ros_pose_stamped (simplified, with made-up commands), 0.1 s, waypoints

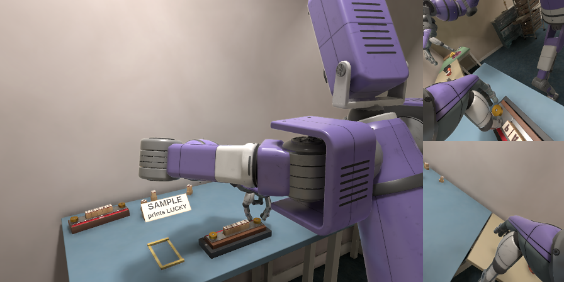R 450 -350 185, 0 0 -100, 100 0 0, 96, tips 15 -12 123, 21 106 124, 4 106 125, -13 107 122. L 405 36 61, -1 1 -100, 27 96 0, 30, tips 16 -24 124, 24 -69 125, 6 -70 126, -10 -40 66. Base. Camera -280 579 561, 84 -47 -27, -49 -87 -1
right_pose: {position: {x: 0.4502, y: -0.3504, z: 0.1845}, orientation: {x: 0.707, y: 0.708, z: 0.001, w: 0.000}}
right_gripper: {position: 0.0960}
right_thumb: {thumb_x: 0.0150, thumb_y: -0.0120, thumb_z: 0.1231}
right_index: {index_x: 0.0211, index_y: 0.1057, index_z: 0.1242}
right_middle: {middle_x: 0.0040, middle_y: 0.1063, middle_z: 0.1253}
right_ring: {ring_x: -0.0125, ring_y: 0.1067, ring_z: 0.1216}
left_pose: {position: {x: 0.4051, y: 0.0358, z: 0.0608}, orientation: {x: -0.138, y: -0.990, z: -0.002, w: 0.003}}
left_gripper: {position: 0.0303}
left_thumb: {thumb_x: 0.0155, thumb_y: -0.0244, thumb_z: 0.1240}
left_index: {index_x: 0.0238, index_y: -0.0694, index_z: 0.1253}
left_middle: {middle_x: 0.0061, middle_y: -0.0699, middle_z: 0.1255}
left_ring: {ring_x: -0.0102, ring_y: -0.0398, ring_z: 0.0659}
base: {forward: 0.0000, left: 0.0000, turn_left: 0.000}

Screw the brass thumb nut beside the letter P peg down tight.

right_pose: {position: {x: 0.4501, y: -0.3501, z: 0.1850}, orientation: {x: 0.707, y: 0.707, z: 0.000, w: 0.000}}
left_pose: {position: {x: 0.4047, y: 0.0354, z: 0.0618}, orientation: {x: 0.078, y: -0.997, z: -0.001, w: 0.000}}
left_gripper: {position: 0.0301}
left_thumb: {thumb_x: 0.0154, thumb_y: -0.0245, thumb_z: 0.1240}
left_index: {index_x: 0.0238, index_y: -0.0692, index_z: 0.1252}
left_middle: {middle_x: 0.0061, middle_y: -0.0703, middle_z: 0.1248}
left_ring: {ring_x: -0.0102, ring_y: -0.0402, ring_z: 0.0654}
base: {forward: 0.0003, left: 0.0000, turn_left: 0.000}
